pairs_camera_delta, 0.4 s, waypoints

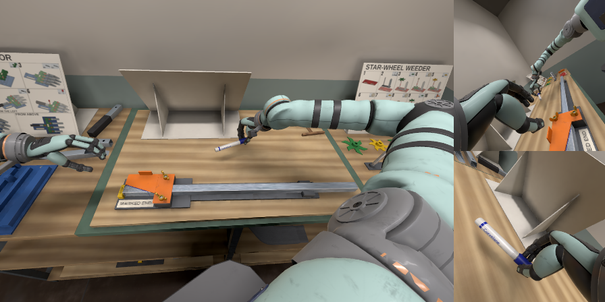R 61 -44 659, -14 69 71, -48 -68 56, 15, tips 13 24 104, 18 52 105, 4 52 105. L -323 27 439, 58 52 63, -73 67 11, 35, tips 12 -15 104, 18 -63 105, 4 -63 105. Base. Head -33 44. Camera 550, 6 -66 -75

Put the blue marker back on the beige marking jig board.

R: position x=+73 y=+4 z=+46 rotation rx=+0.1 ry=+17.0 rz=+12.5 grip=-15 thumb thumb_x=+1 thumb_y=+16 thumb_z=-5 index index_x=+0 index_y=-11 index_z=-4 middle middle_x=+0 middle_y=-5 middle_z=-2 | L: position x=-49 y=+15 z=-13 rotation rx=-0.3 ry=+0.0 rz=+0.2 grip=-1 thumb thumb_x=+0 thumb_y=+1 thumb_z=+0 index index_x=+0 index_y=+1 index_z=+0 middle middle_x=+0 middle_y=+0 middle_z=+0 | base forward=+0 left=+0 turn_left=+0.0 | head pan=+0.1 tilt=+0.0
